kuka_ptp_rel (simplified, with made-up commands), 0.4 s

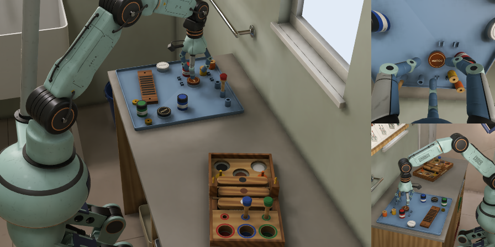R joints -27 31 77 -6 63 -33, 502 254 74, 0 -1 -100, 47 88 -1, 56, tips 0 -36 146, 31 18 146, -31 18 146. Torso joints 164. Base. Camera -55 -1416 1189, 24 75 -61, 95 -30 0

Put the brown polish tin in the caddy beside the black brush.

PTP_REL {A1 -0.62, A2 1.99, A3 -0.29, A4 -0.18, A5 -1.59, A6 1.30}
GRIP(56.6)
